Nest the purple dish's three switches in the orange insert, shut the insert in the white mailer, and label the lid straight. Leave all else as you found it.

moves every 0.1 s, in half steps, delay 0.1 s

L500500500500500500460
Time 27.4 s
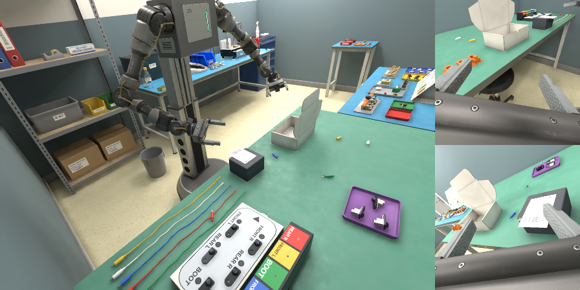C532 R492623463597511477475533409110e375582503 L594635610495515401405529509110e553566684

L523504471509488509460
L559510429523468522460
L584512396534452532460
L591514391537446534460
L592514391536442531464
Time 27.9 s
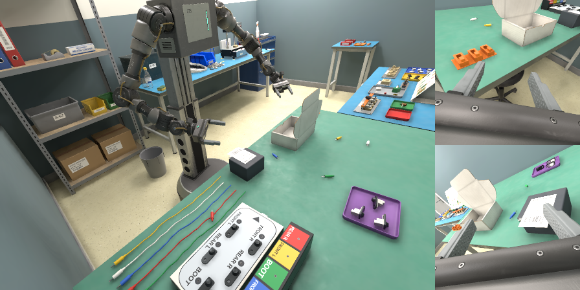C532 R492623463597511477475532409110e375582504 L606638595514531406401513489065e557564682

L591514395533440527500
L589514394532436526500
L588512396528434525500
L578522407522440519500
L563538424517452515500
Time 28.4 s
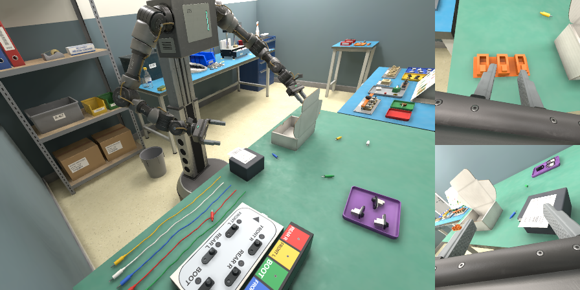C532 R492623463597511477475532409110e375582504 L630642566549562439422500437036e565568654

L540538455511468510500
L518518482
hold
hold
L500506500
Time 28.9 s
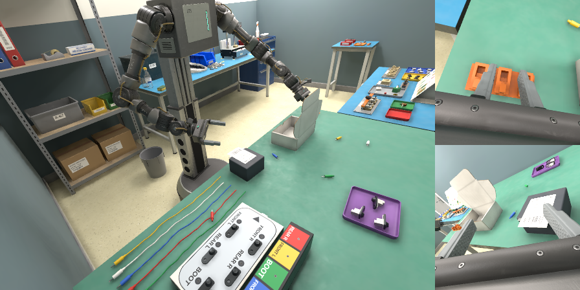C532 R492623463597511477475533409110e376582503 L635647560554567449432500427036e565570641

L498528499500498500500
L498550499
L497558501
L500548500
L499530502
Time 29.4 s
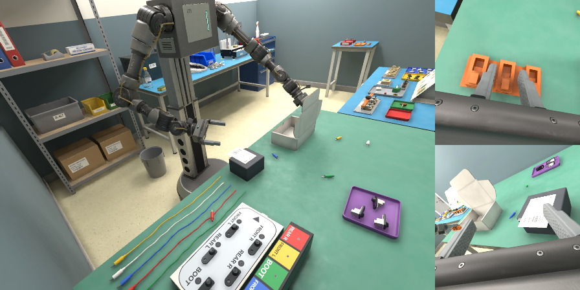C532 R492623462597511477475533409110e375582504 L635658560555567449432500427036e561573631

hold
hold
hold
L500502500502500501484
hold
hold
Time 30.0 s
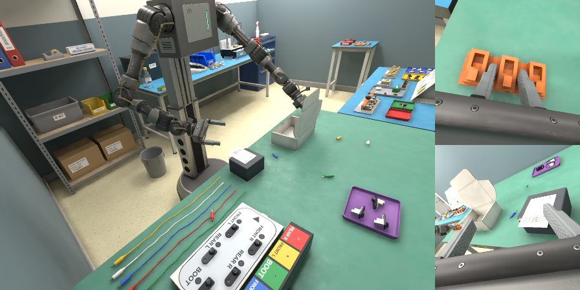C532 R492623463597511477475533409110e375582504 L635659560555567450432500426036e561573629

hold
hold
hold
L500498500500500500492
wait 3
R498484499497504512500 L500472500
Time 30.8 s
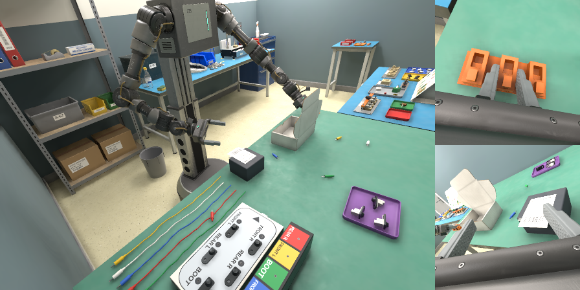C532 R492623462597511477475533409110e375582504 L635659560554567450432500426028e561573629

R496466500493508523500 L495442502500502500500
R493456501492508530500 L480422510505516503500
R492456503492508530500 L456416518512534503500
R493456501492510530500 L431412527520556505500
R493458501492510530500 L410418534525570508500
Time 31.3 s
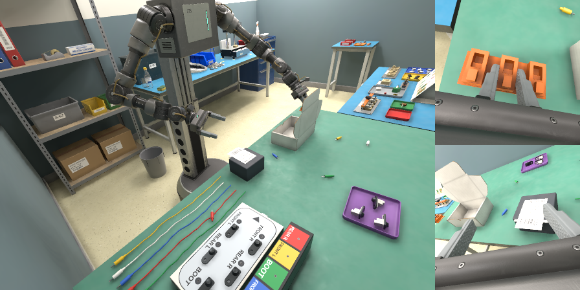C532 R491614462591530470463521409110e370577501 L629643562546571446422503438028e567567646

R493460501492510530500 L403416540522580509500
R492458498492508530500 L398416542519584511500e537420558
R492458498492508530500 L397414543514586513500
R492460498493508528500 L396410545508588515500
R494474499496506518500 L396410545501590516500
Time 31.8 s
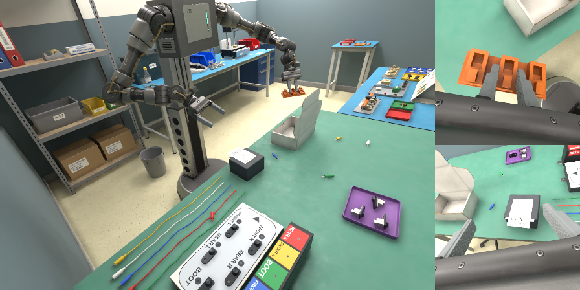C532 R489603463577549460453503412110e369574495 L604621573500582443400503504028e577548664

L398408546495588515500
L399408544488584516500
L400404547483582516500
L400404547477582516500e521434497
L408410544477576516500e521426493
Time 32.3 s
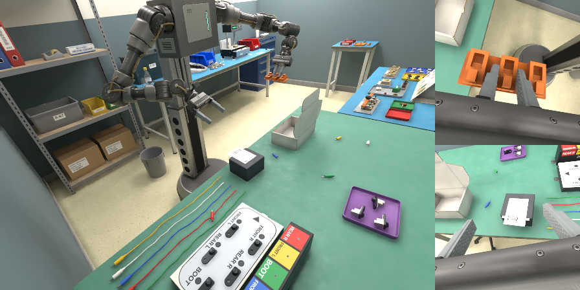C532 R489601463574553458451500413110e371574492 L575595586447573457435498576028e583529668

L442442528483548512500e515448492
L477474511
hold
hold
hold
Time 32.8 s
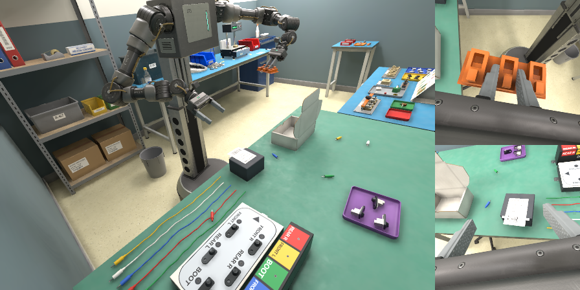C532 R489601462574553458451500413110e370574493 L568588590435567465453501588028e585522668

hold
B500500496
B500500486
B500500470
R498500499 L499500497 B500500454
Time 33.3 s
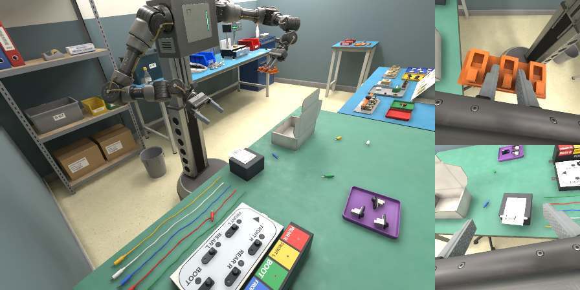C532 R485601462573553457449500414110e369574494 L568588587434567466455501589028e586522666

R496500498500502500500 B500500440
R495500497 B500500431
L497498496500502500500 B500500426
B500500425
B500500427
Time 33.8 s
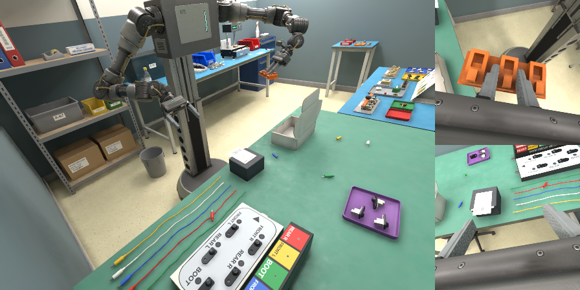C532 R449601456559553439428500431110e345574518 L561588555428567485480501598028e600522625

R500500500 B500500435
B500500444
L501500503 B500500457
R502500501 B500500472
L503500504 B500500488
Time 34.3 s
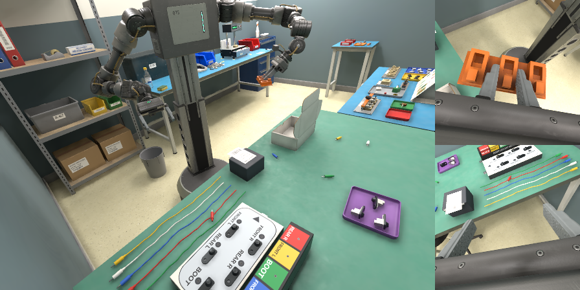C532 R423601457547553429417500445110e332574538 L552588535426567498498501600028e602522596

R506498501 L503500504500498500500 B505500495
B513500495
R503500499 B522500489
B531500484
B540499479
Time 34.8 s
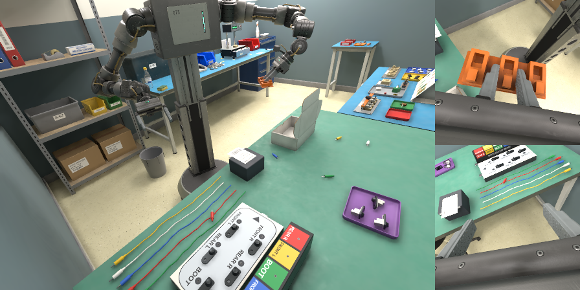C532 R423600453545553428415500447110e334574536 L553588528426567499500501600028e605522590

B548499476
B555499472
L501500498 B561498471
R501502498 B565498467
R498502499 B571498465
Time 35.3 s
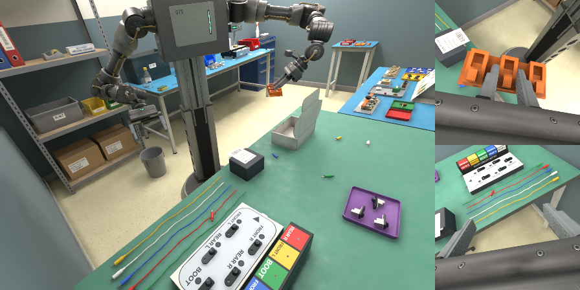C532 R421601428537553423410500457110e341574520 L558588488426567508511501599028e616522542

B573498465
B573497463
B573497463
B572497464
B570498467
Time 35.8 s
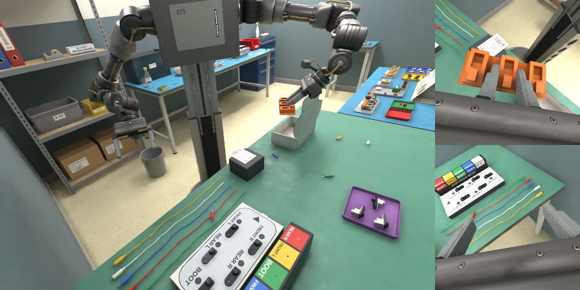C532 R414601398526553419405500469110e347574500 L559588439428567518524500597028e623522485

B564498469
B561498470
B555498472
B548499477
B540499482
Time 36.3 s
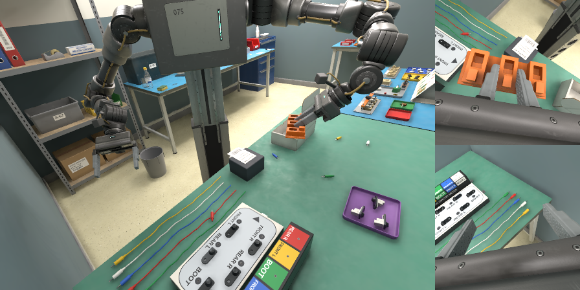C532 R407601374518553417402500479110e351574483 L554588400430567525534500594028e624522440

B531499485
R502496505 B522499489
B512500495
L501496507
hold
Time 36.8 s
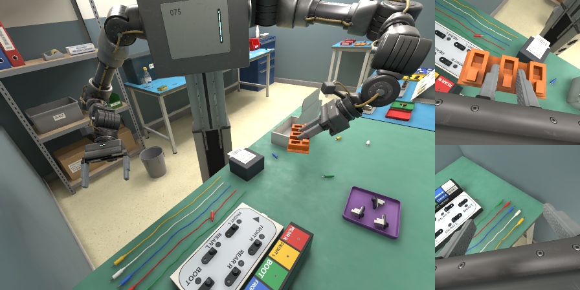C532 R404601366515553417402500482110e351574477 L552588388431567527537500593028e623522425

hold
hold
hold
hold
hold
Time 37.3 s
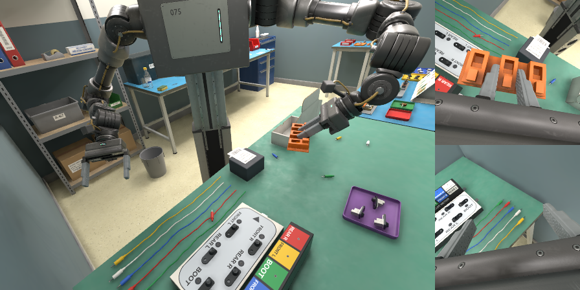C532 R404601367515553417402500482110e351574477 L552588389431567527537501593028e623522426

hold
hold
R500502500 L500502500
R500512500e500510500 L500510500e500510500
R500524500e500524500 L500524500e500524500
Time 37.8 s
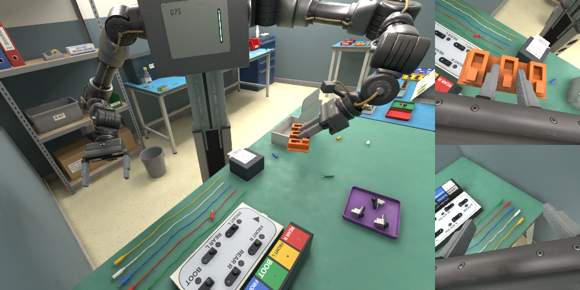C532 R404602367515553416402500482110e352575477 L552589389431567527537501593028e623523425

R500536500e500538500 L500536500e500538500
R500546500e504546502 L500546500e498544499
R500554500e506548505 L500552500e498548499
R500552500e505546504 L500550500e498546499
R500544500e502542501 L500542500e500542500
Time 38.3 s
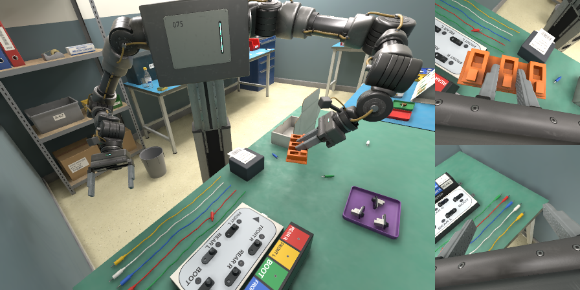C532 R404614367515553417402500482110e353586478 L552601389431567527537500593028e622534425

R500538500e498540499 L500538500e500538500
R499540502e498542499 L500540500e500542500
R498540499e498542499 L500540500e500542500
R500542500e500542500 L500542500e500542500
R500542500e500542500 L500542500e500542500
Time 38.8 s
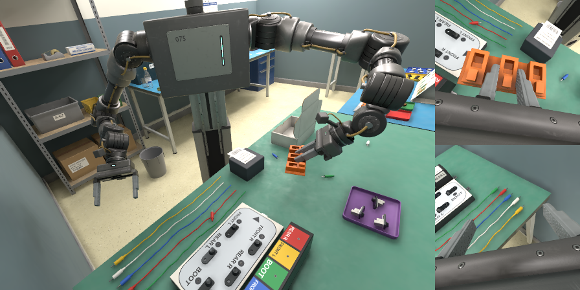C532 R404624367515553416402500482110e353597478 L552611388431567527537501593028e622545425

R499542502e498542499 L500540500e500542500
R500542500e500542500 L500542500e500542500
R500540500e500542500 L499542502e500542500
R500540500e500542500 L499540502e500542500
R500538500e496540498 L500536500e502540501
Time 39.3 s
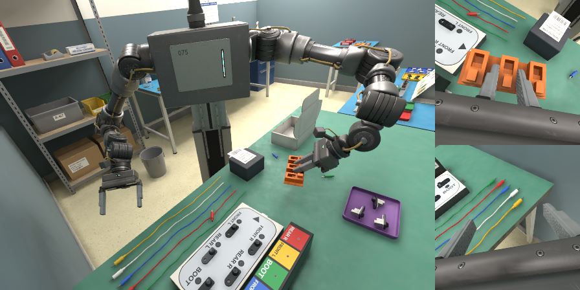C532 R404635367515553416402500482110e353608478 L552622389431567527537500593028e622556425

R500530500e492536494 L500530500e502536501
R500516500e492524494 L500516500e502524501
hold
hold
hold
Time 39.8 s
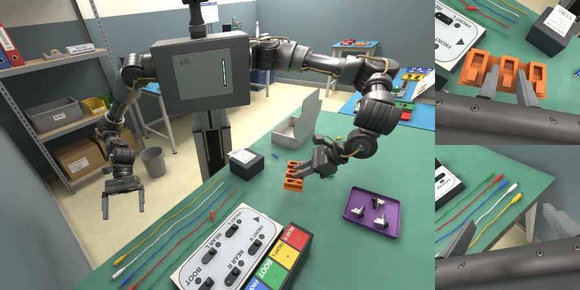C532 R404639367515553417402500482110e351613477 L552626388431567527537501593028e623561426

hold
hold
L502544492
L502588486
L502612483502502501500e464538465
L502610481e462514455
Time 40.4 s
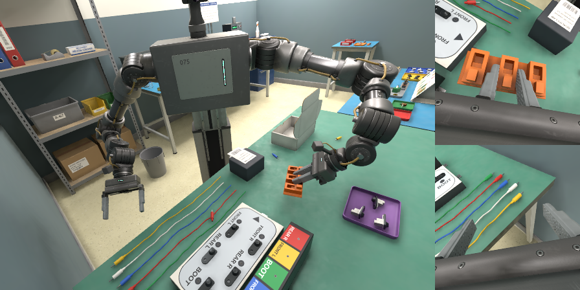C532 R404639367515553417402500482110e351613477 L552635387431567527537500593028e620565423

L502594486e466502459
L502578492e471506468
L501554498e480510481
L502534501e488508492
L502516501
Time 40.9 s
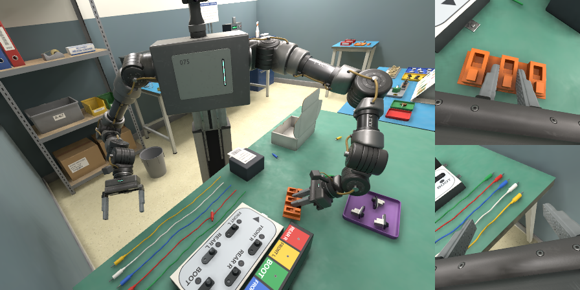C532 R404640367515553417402500482110e351613477 L553658384431567528538500592028e611568414

hold
hold
L500500500500500500510
L500500500500500500508
hold
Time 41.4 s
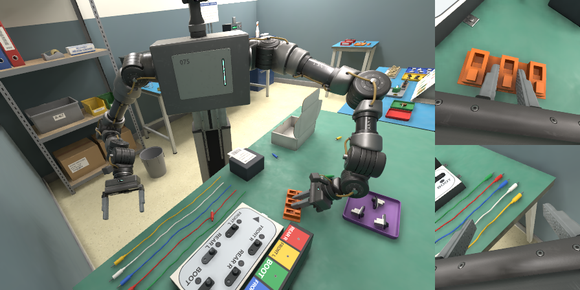C532 R404640367515553417402500482110e352613477 L553659384431567528538500592028e611569413

hold
L498484499
L498456499e515462505
L507440508506488492500
L522442524518470476500
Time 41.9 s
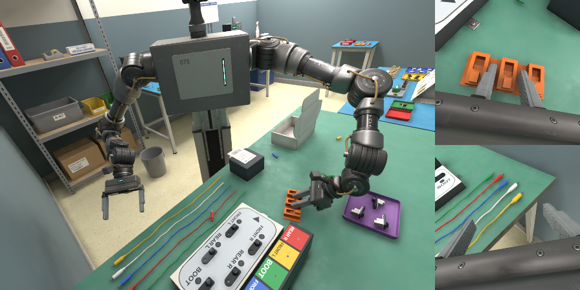C532 R404640367515553417402500482110e351613477 L553655384431567528538500593036e613566414

L538462532528448465500
L552484525529428458500
L564502515524416454500
L569506504519412456500
L573506495514408458500
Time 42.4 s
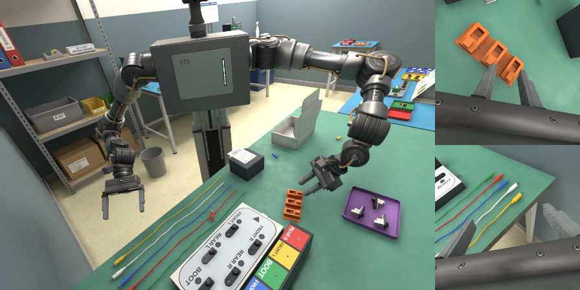C532 R404639367515553417402500482110e351613477 L565648390447585509477476594036e628557433

L577506493509408458500
L578504491507406459500
L581502488506404461500
L582502486500402464500
L584502483493404468500
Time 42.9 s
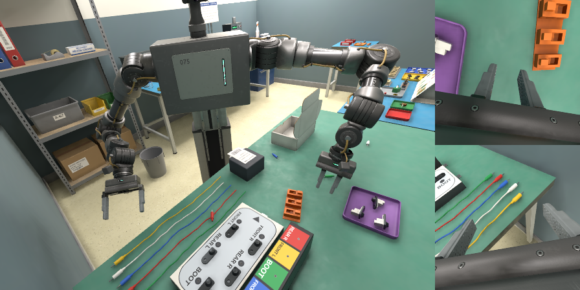C532 R404639367515553417402500482110e352613477 L585649387484598485410492542036e631555441

L584502483484404472500e497498492
L584500478476404475500
L583498476468404478500
L580496472462406482500
L581496470457410484500
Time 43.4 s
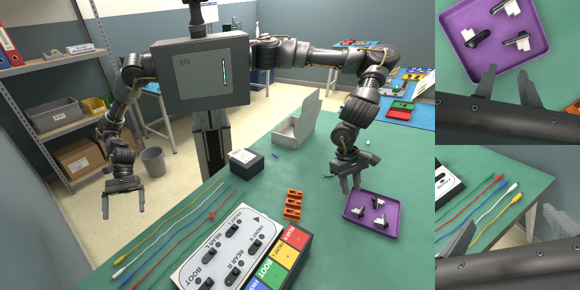C532 R404640367515553417402500482110e351613477 L607648382525592470410511458036e630557438

L580496472455410483500e476514453
L563496479462430486500
L533498487479462492500
hold
hold
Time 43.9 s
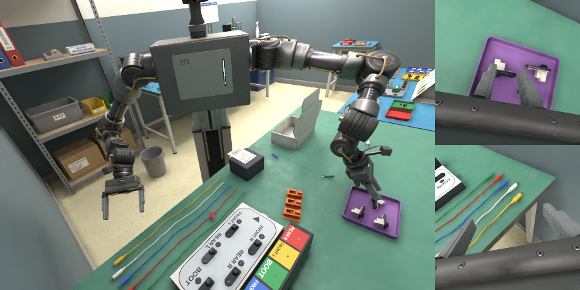C532 R404640367515553417402500482110e351613477 L621647377552579468448499415036e627559432

hold
hold
L500500500501500498530
hold
hold
